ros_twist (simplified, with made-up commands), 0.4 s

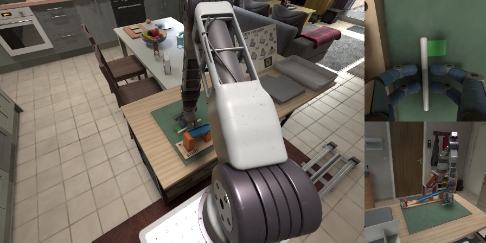R 645 -177 21, 0 1 -100, 100 8 1, 21, tips 18 -20 130, 18 17 129, -18 17 129, -18 -17 129. Base. Head -31 49. Camera 165 150 744, 56 -34 -76, -52 -85 0

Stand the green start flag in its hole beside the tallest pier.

twist: {linear: {x: 0.000, y: 0.000, z: -0.022}, angular: {x: 0.00, y: 0.00, z: 0.00}}
gripper: {position: 0.024}
thumb: {thumb_x: 0.000, thumb_y: 0.003, thumb_z: 0.000}
index: {index_x: 0.000, index_y: 0.000, index_z: 0.000}
middle: {middle_x: 0.000, middle_y: 0.000, middle_z: 0.000}
ring: {ring_x: 0.000, ring_y: 0.000, ring_z: 0.000}
cmd_vel: {linear: {x: 0.000, y: 0.000}, angular: {z: 0.000}}
head: {pan: 0.00, tilt: 0.00}
